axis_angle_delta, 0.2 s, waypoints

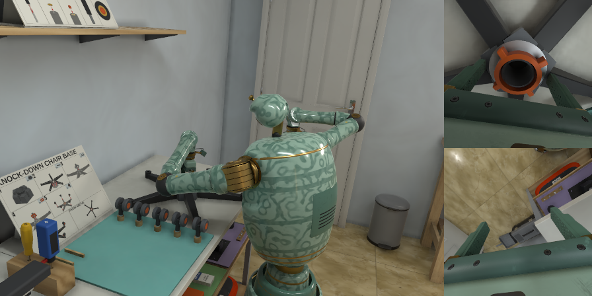R 328 -428 161, 0 -1 -100, 0 100 -1, 110. L 539 98 71, 1 0 -100, -92 40 0, 110. Base. Camera -636 1159 791, 64 -70 -32, -72 -69 7

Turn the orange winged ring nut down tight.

right position: 0.0 0.0 0.0
left position: 0.0 0.0 0.0; rotation: 0.02 -0.01 1.00 21.0
base: 0.0 0.0 0.0
